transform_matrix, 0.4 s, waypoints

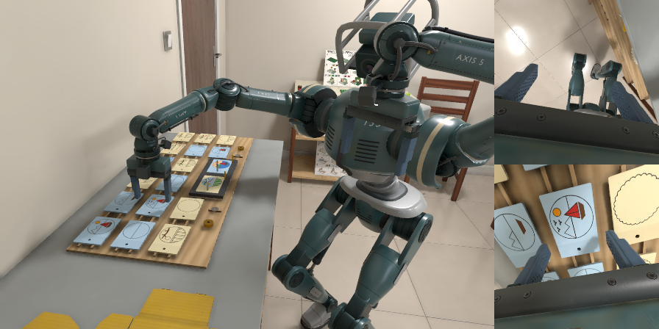R 620 -287 60, 0 1 -100, -69 72 0, 84. L 357 215 309, 0 0 -100, 0 -100 0, 110. Base. Camera 889 527 560, -54 -72 -43, -81 59 2
right matrix: -0.721 -0.693 0.004 0.620 -0.693 0.721 0.006 -0.287 -0.008 0.002 -1.000 0.060; gripper: 0.084
left matrix: 1.000 0.001 0.001 0.357 0.001 -1.000 0.000 0.215 0.001 0.000 -1.000 0.309; gripper: 0.110
base: 0.000 0.000 0.000

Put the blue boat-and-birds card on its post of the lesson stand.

right matrix: -0.726 -0.688 0.006 0.620 -0.688 0.726 0.006 -0.291 -0.008 0.001 -1.000 0.029
left matrix: 1.000 0.001 0.000 0.357 0.001 -1.000 0.000 0.215 0.000 0.000 -1.000 0.309
